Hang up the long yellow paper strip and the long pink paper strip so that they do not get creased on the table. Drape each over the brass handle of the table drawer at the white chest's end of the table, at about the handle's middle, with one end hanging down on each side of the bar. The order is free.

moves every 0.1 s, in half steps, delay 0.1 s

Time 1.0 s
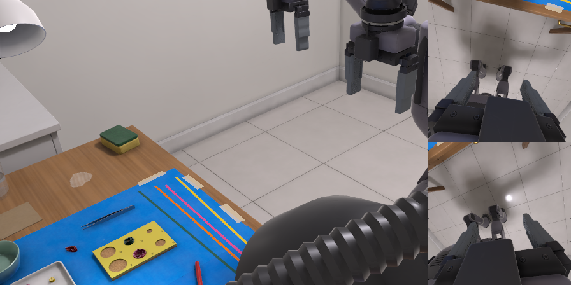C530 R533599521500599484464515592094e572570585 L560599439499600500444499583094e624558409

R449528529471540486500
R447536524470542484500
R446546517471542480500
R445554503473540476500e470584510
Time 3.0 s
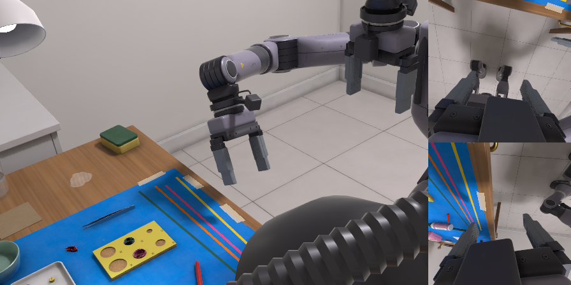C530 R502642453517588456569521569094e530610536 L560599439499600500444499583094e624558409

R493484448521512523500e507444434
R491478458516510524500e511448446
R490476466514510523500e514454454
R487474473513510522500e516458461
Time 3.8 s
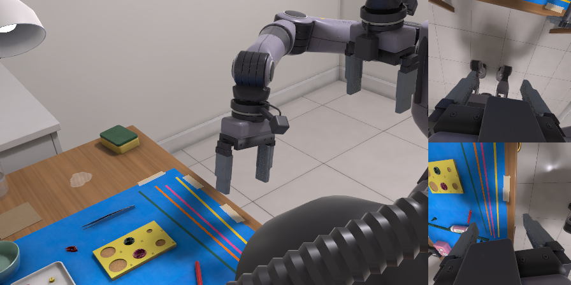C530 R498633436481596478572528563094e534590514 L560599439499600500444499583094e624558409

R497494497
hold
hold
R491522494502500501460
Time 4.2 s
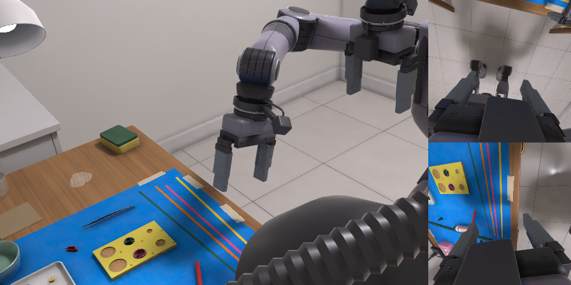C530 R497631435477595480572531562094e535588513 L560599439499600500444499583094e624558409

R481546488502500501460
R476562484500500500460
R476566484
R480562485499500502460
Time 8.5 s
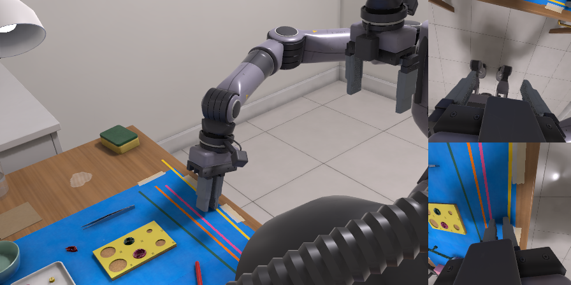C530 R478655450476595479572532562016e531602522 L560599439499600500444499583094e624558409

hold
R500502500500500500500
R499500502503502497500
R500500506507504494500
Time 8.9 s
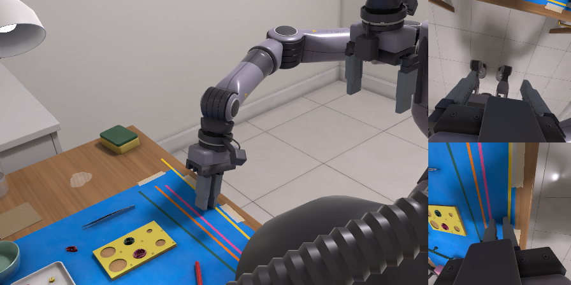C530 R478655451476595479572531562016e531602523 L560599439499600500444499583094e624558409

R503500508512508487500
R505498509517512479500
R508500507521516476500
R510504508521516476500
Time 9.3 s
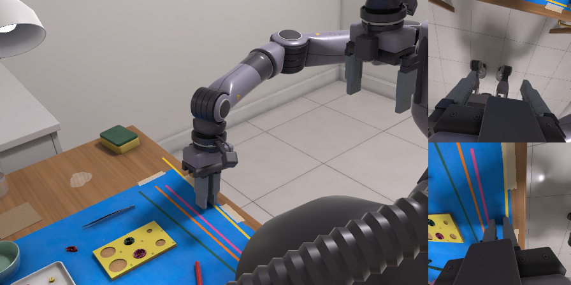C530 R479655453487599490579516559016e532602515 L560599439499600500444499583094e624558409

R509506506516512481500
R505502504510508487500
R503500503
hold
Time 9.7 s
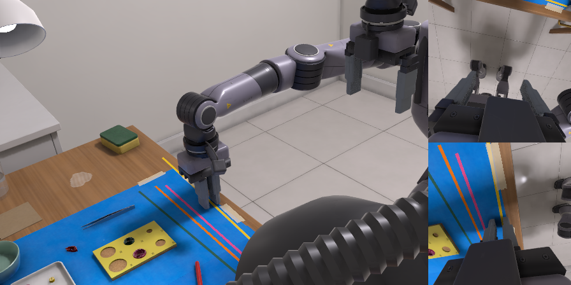C530 R481656454500600500585500553016e538604498 L560599439499600500444499583094e624558409

hold
hold
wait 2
R500502500
R504504500
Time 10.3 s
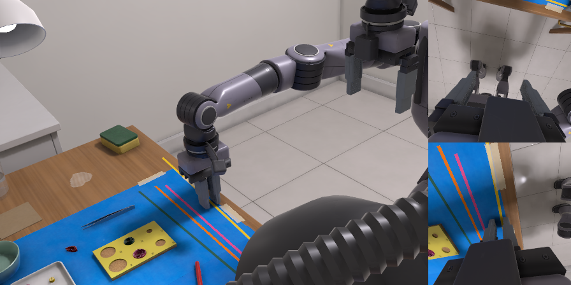C530 R481656454500600501585500553016e538604498 L560599439499600500444499583094e624558409

R504504500
R503502499
R501506498
R500508500
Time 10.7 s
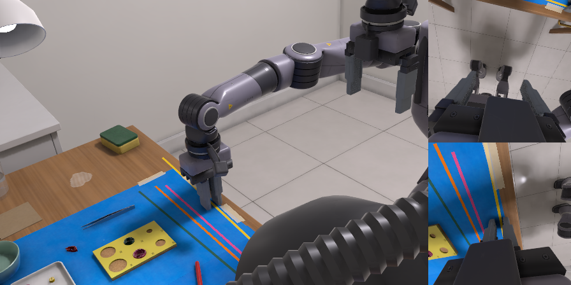C530 R481657454500600501585500553016e537604499 L560599439499600500444499583094e624558409

R500510500
R500500500
hold
hold
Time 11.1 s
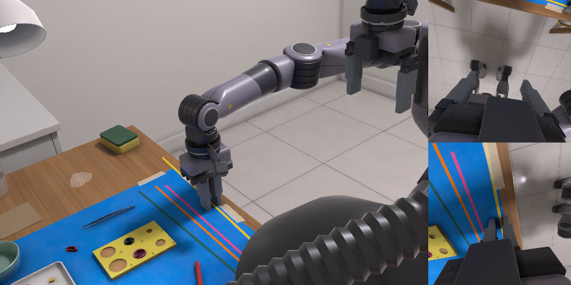C530 R481657454500600501585500553016e537605499 L560599439499600500444499583094e624558409

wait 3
R500506500
R500510500
hold
hold
R500512500499500497500
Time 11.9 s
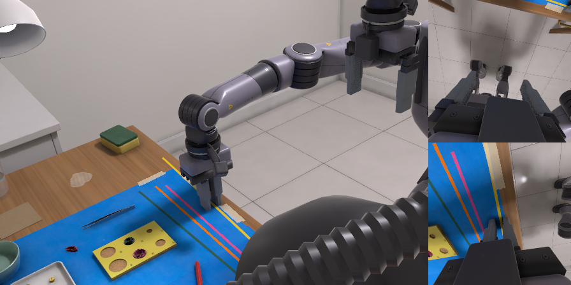C530 R481657454500600500585500553016e537605500 L560599439499600500444499583094e624558409

hold
R500512500501500498500
hold
hold
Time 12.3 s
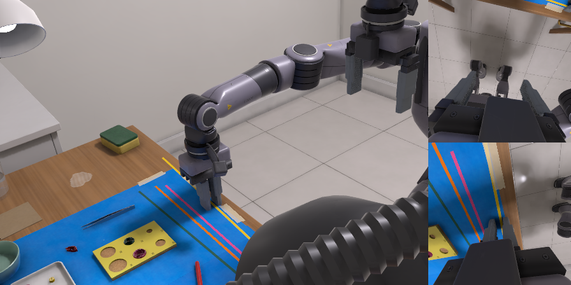C530 R481657454501600500585500553016e537605499 L560599439499600500444499583094e624558409

hold
R500512500501500498484
hold
hold
R500512500500500500500
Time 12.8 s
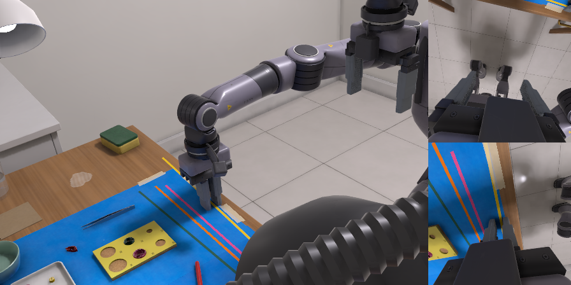C530 R481657454501600500585499553016e538605498 L560599439499600500444499583094e624558409

hold
hold
hold
hold
R505498504
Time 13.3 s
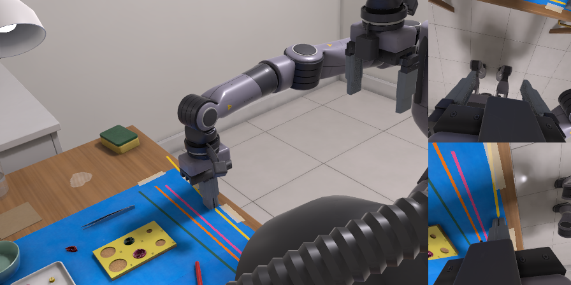C530 R481657454500600500585500553002e537605499 L560599439499600500444499583094e624558409

R506480507502496501500
R506456511501492503500
R512440513500490504500
R514432519500486504500
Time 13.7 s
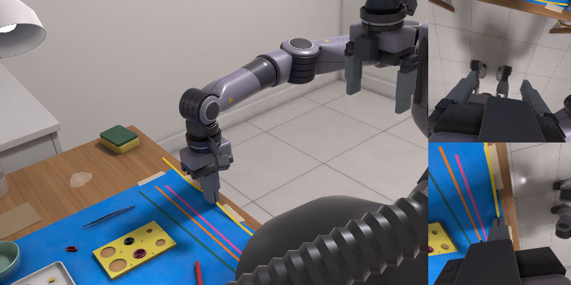C530 R482651455499600501583501556002e535599506 L560599439499600500444499583094e624558409

R517426522502482505500
R521428528501478507500
R526436537503472510500
R529448546504466512500
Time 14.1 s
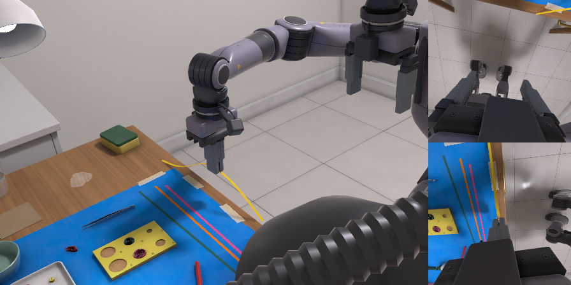C530 R486637460494600501575504566002e534592515 L560599439499600500444499583094e624558409

R534458550503462514500
R539470557502458516500
R542478560504454517500
R541484560504454517500
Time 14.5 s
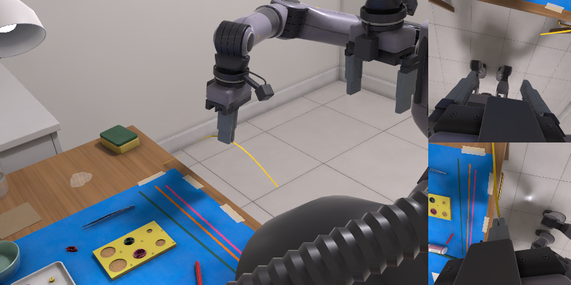C530 R493627471482598500553510584002e533587535 L560599439499600500444499583094e624558409

R538486556504456517500
R537490558504454517500
R537492558504452517500
R537498558504452517500
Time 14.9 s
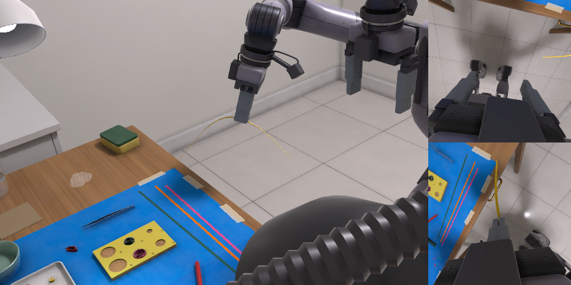C530 R502624484469595494519512597002e537589555 L560599439499600500444499583094e624558409

R537502558506452517500
R533506557506452517500
R529510555504452517500
R527512550504456517500
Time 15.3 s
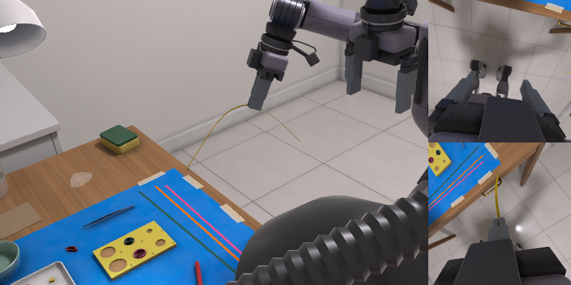C530 R510624497460590484481509598002e545596573 L560599439499600500444499583094e624558409

R524512542503462514500
R520510536504468512500
R518508531503474510500
R513506520501482507500
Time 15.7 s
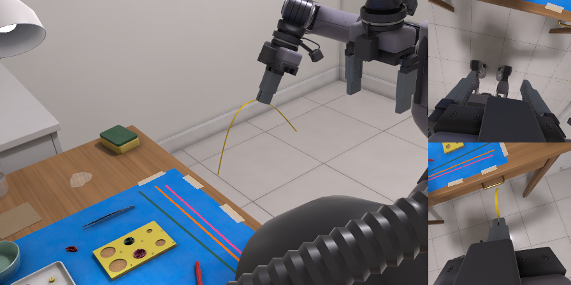C530 R516627508456585473450502587001e558607589 L560599439499600500444499583094e624558409

R508502512500488504500
hold
hold
hold
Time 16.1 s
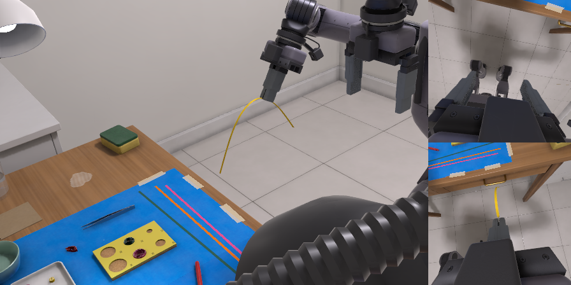C530 R517628510455584469444500583001e560609591 L560599439499600500444499583094e624558409

hold
hold
hold
hold
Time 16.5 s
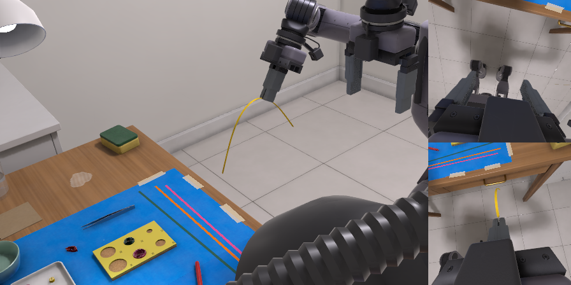C530 R517628510455584470444500583001e560609591 L560599439499600500444499583094e624558409

hold
hold
hold
hold
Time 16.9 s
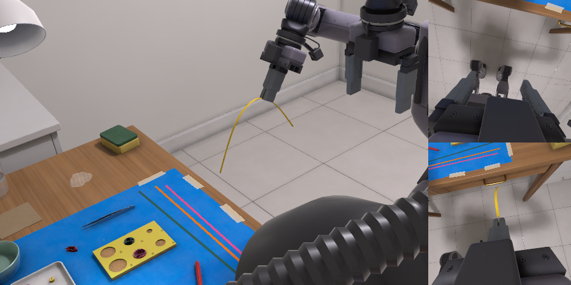C530 R517628510455584470444500583001e560609591 L560599439499600500444499583094e624558409

hold
hold
hold
hold
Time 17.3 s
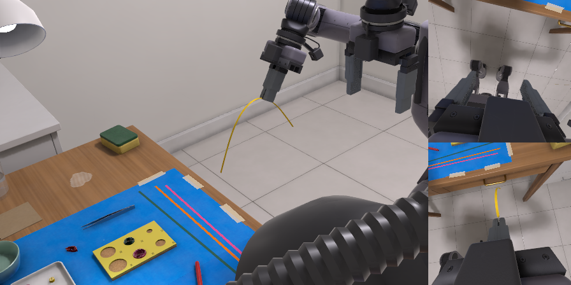C530 R517628510455584470444500583001e560608591 L560599439499600500444499583094e624558409

hold
hold
hold
R489504489
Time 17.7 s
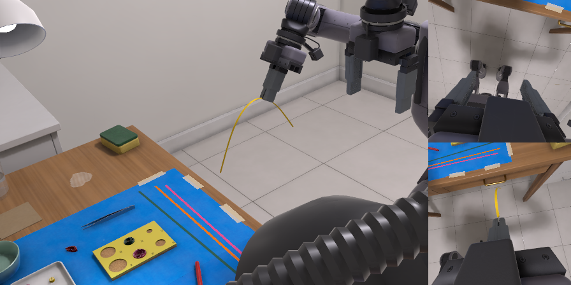C530 R517628510455584470444500583001e560608591 L560599439499600500444499583094e624558409

R478508474
R469512464
R465514460
R464518462
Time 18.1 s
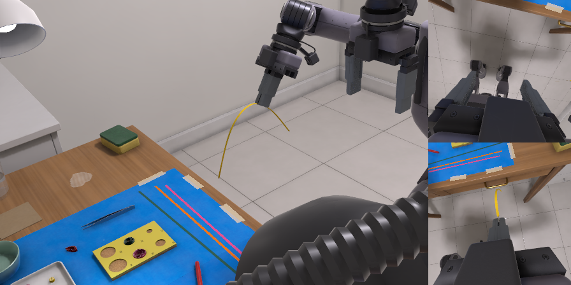C530 R513629505455584470444500583001e556606587 L560599439499600500444499583094e624558409

R467520469
R472524478e485490483
R474528483e490490487
R478532485
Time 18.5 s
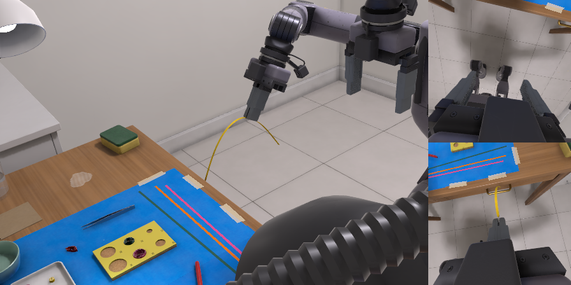C530 R506634498456584470444500583001e550603582 L560599439499600500444499583094e624558409

R483536489
R485542490499500502500
R481546488498500504500
R472550484495500507500
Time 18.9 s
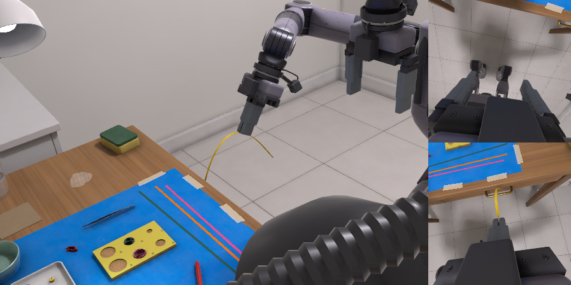C530 R501642495455584470444500583001e549603580 L560599439499600500444499583094e624558409

R464552481492500510500
R461556478490500513500
R456556476490498515500
R452556474490498515500
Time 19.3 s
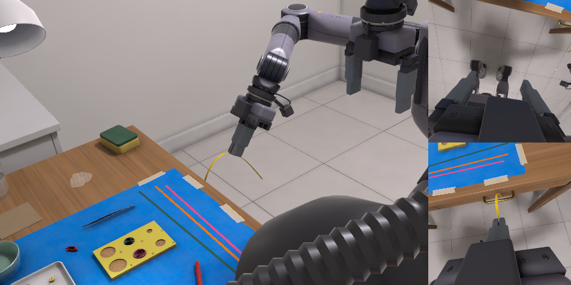C530 R494653491449579466444500583001e546605577 L560599439499600500444499583094e624558409

R452552474490500515500
R456548476490500515500
R460542477490500515500
R472530484491500511500
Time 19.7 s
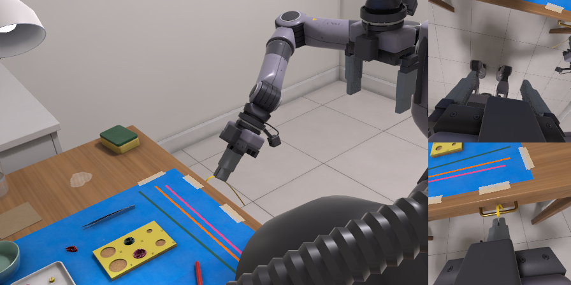C530 R483665486441570460444500583002e542609572 L560599439499600500444499583094e624558409

R484518491e491502490
R491506494497500503500
hold
R500500500500500500500
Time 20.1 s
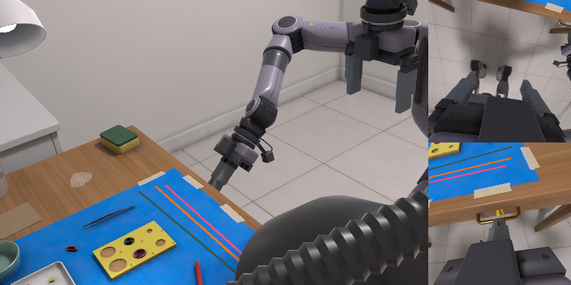C530 R479670483437565457444500583002e540610569 L560599439499600500444499583094e624558409

hold
hold
hold
hold
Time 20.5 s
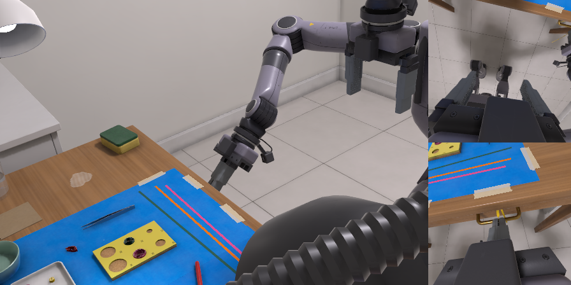C530 R479670483437565457444500583002e540610569 L560599439499600500444499583094e624558409

hold
hold
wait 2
R491506496
R482510491
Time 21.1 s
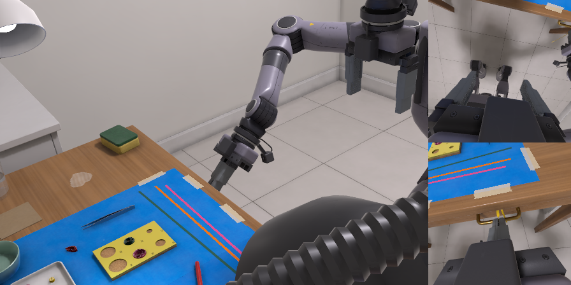C530 R479670483437565457444500583002e540610569 L560599439499600500444499583094e624558409

R478514485
R476516484
R479514487499500502500
R483510489
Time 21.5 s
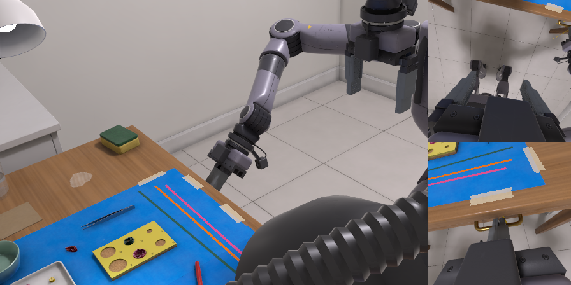C530 R474673480437565457444500583002e538611564 L560599439499600500444499583094e624558409

hold
R500502500
R510496508
R518490514
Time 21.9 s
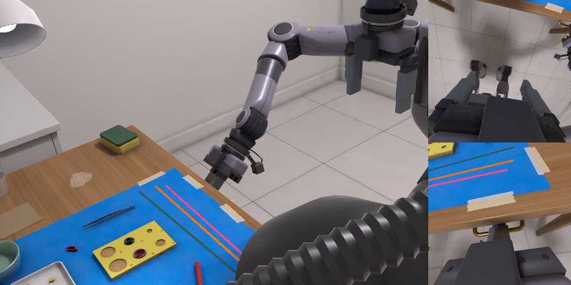C530 R472674479436564457444500583002e537612562 L560599439499600500444499583094e624558409

R527486519
R534488522
R536496523
R532502522
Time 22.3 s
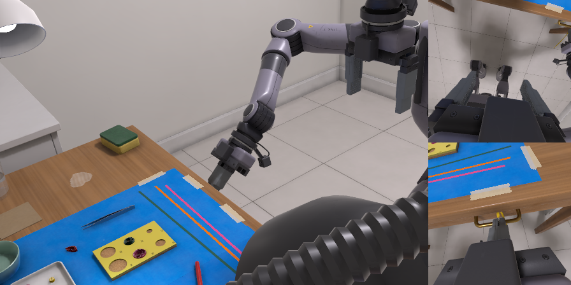C530 R478671483436564457444500583002e540611568 L560599439499600500444499583094e624558409

R525506519
R517504511
R509502506
hold
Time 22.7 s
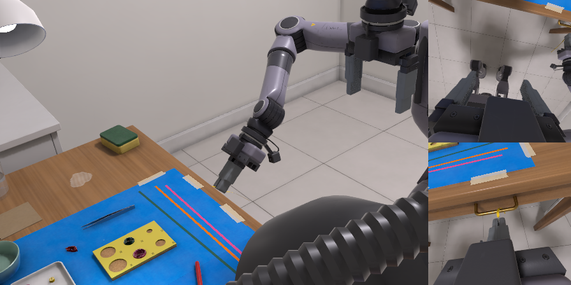C530 R484672487436564457444500583002e543612574 L560599439499600500444499583094e624558409

hold
hold
hold
R500500500
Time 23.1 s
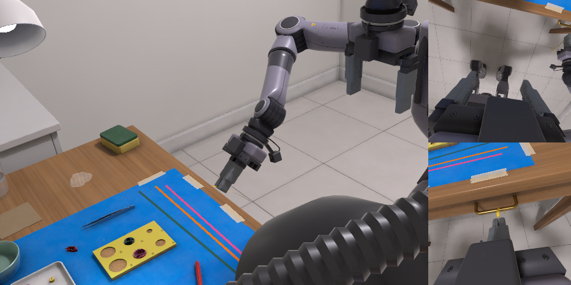C530 R484672487436564457444500583002e543612574 L560599439499600500444499583094e624558409

hold
hold
hold
hold
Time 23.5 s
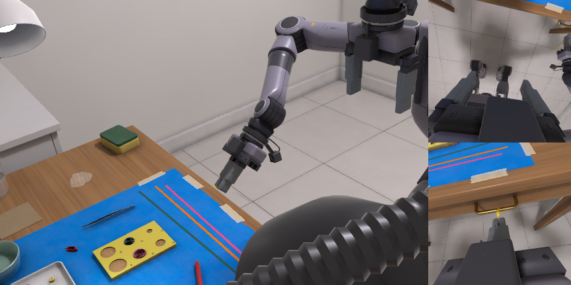C530 R484672487436564457444500583002e543612574 L560599439499600500444499583094e624558409

hold
hold
hold
R493508495
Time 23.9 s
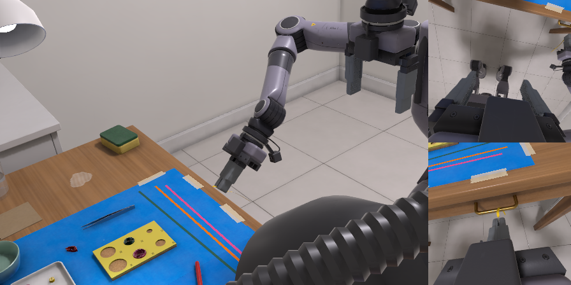C530 R484672487436564457444500583002e543612574 L560599439499600500444499583094e624558409

R487518490
R482524486
R482526486
R485524490
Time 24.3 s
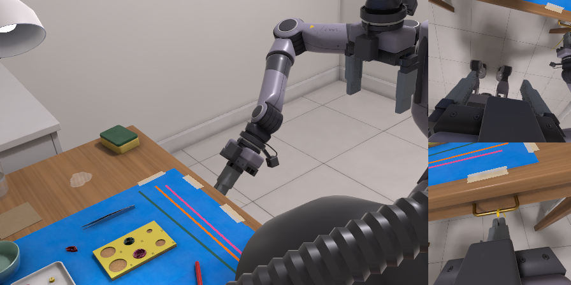C530 R481675485436564457444500583002e541613571 L560599439499600500444499583094e624558409

R488520493
R493514495
R497510497500500500512
hold
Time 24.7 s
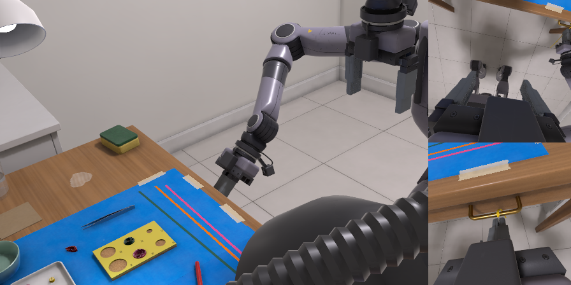C530 R479680484436564457444500583002e539615567 L560599439499600500444499583094e624558409

hold
hold
hold
hold
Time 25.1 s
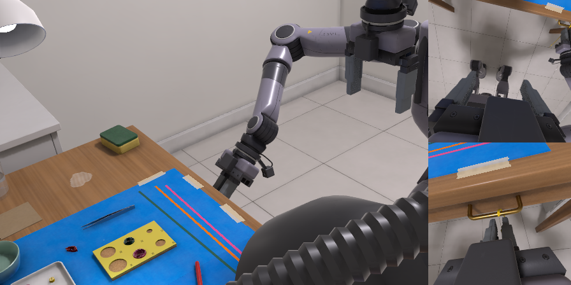C530 R478680483436564457444500583014e539615567 L560599439499600500444499583094e624558409

hold
hold
hold
hold
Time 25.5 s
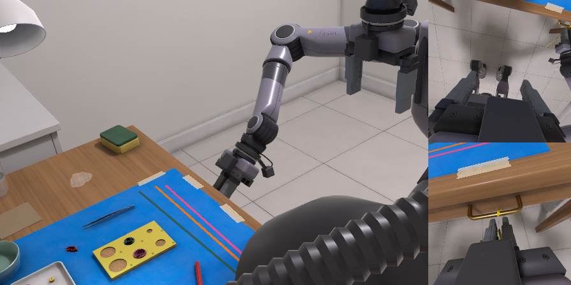C530 R478680483436564457444500583014e539615567 L560599439499600500444499583094e624558409

hold
hold
hold
hold
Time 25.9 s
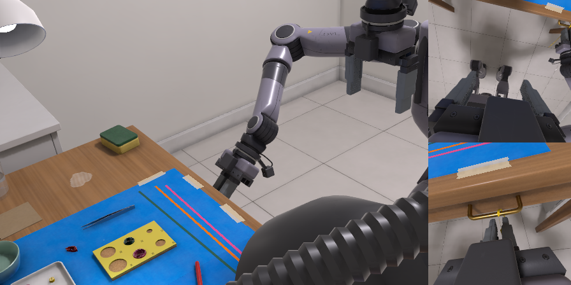C530 R478680483436564457444500583014e539615567 L560599439499600500444499583094e624558409

hold
hold
hold
hold
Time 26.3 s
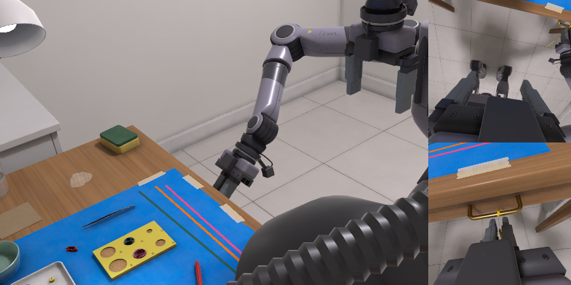C530 R478680483436564457444500583014e539615567 L560599439499600500444499583094e624558409

hold
R509490506
R518476514
R527460519
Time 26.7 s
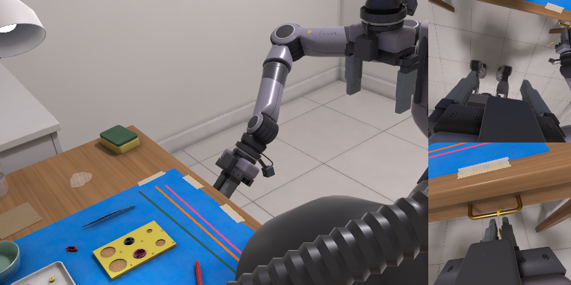C530 R479680484436564457444500583014e540615568 L560599439499600500444499583094e624558409

R530448521e522476537
R531434519
R531424515500504496503
R524424499494516487500
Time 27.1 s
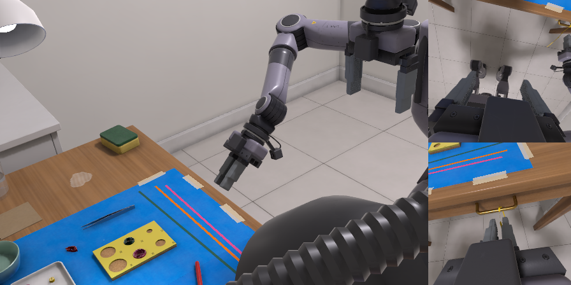C530 R486666489436564457445500583014e546610577 L560599439499600500444499583094e624558409

R518426482489528478500
R513434462486538471500
R510438448482546465500
R506450438482548465500
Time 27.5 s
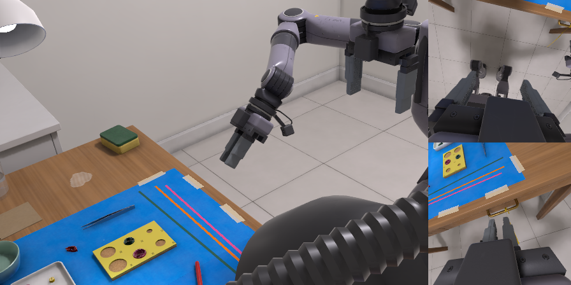C530 R490652485439570464462514591017e543606574 L560599439499600500444499583094e624558409

R503462430483546467500e460464413
R498476415483544467500
R494486403483544467500
R492494391481546466500
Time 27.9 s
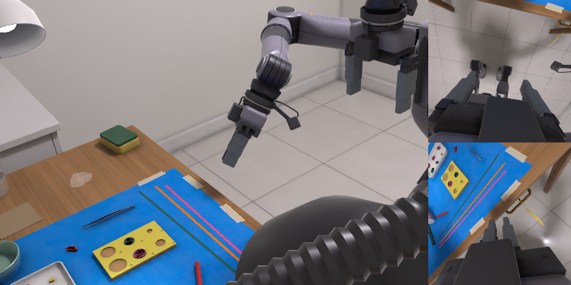C530 R491643469448581474502532595017e534599554 L560599439499600500444499583094e624558409

R491496384481546466500
R490498381481544466500
R489498388482542469500
R489504400485538472500
